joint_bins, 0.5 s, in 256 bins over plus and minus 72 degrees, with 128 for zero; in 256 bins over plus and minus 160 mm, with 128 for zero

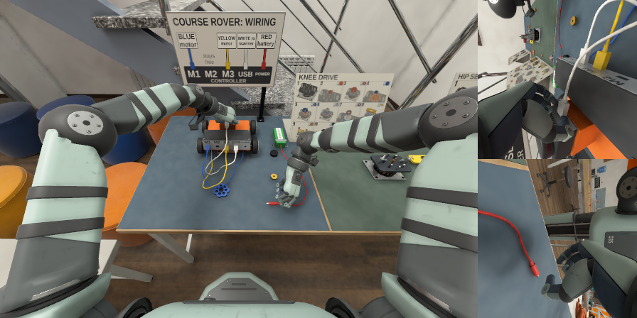R joints 134 17 12 102 -16 -70 -172, 394 -133 53, 2 49 -87, -100 2 -1, 14, tips 14 20 91, 14 58 91, 6 36 62, -8 34 55. L joints 120 12 41 62 8 -35 -112, 681 48 142, 56 2 -83, 8 99 8, 15, tips 14 -20 91, 14 -58 91, 5 -37 62, -9 -34 55. Torso joints 675. Base. Head 0 49. Camera 134 -1 546, 66 0 -75, 0 -100 0

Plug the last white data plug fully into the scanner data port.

128 128 128 128 128 128 128 45 128 128 128 128 128 128 128 128 128 128 128 128 128 136 137 141 137 136 134 47 128 128 128 128 128 128 128 128 128 128 128 128 128 128 128 128 128 128
